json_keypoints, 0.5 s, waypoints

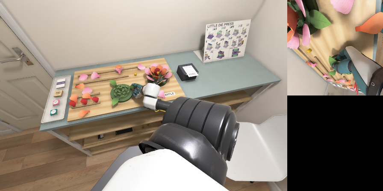R 421 -464 78, 98 -15 -9, -10 -3 -99, 0, tips 15 44 123, 16 59 124, 7 45 64, -10 43 57, -22 41 52. Base. Head -53 53. Camera 34 -65 691, 36 -48 -80, -80 -60 0
{"arm": {"points": [303.4, -445.2, 89.2, 422.5, -463.3, 87.9, 420.5, -463.9, 68.0], "thumb": [14.8, 44.5, 123.2], "index": [15.9, 58.6, 123.9], "middle": [6.8, 44.9, 63.8], "ring": [-10.0, 43.0, 56.7], "little": [-21.6, 41.1, 51.7]}, "base": [0.0, 0.0, 0.000], "head": [-0.926, 0.919]}

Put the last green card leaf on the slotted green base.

{"arm": {"points": [303.5, -446.5, 81.4, 422.6, -463.5, 83.8, 421.2, -464.9, 63.9], "thumb": [15.6, 46.6, 121.8], "index": [16.4, 55.2, 122.9], "middle": [6.8, 45.0, 63.9], "ring": [-10.1, 43.3, 56.4], "little": [-21.1, 41.0, 52.1]}, "base": [-0.2, 0.0, 0.000]}
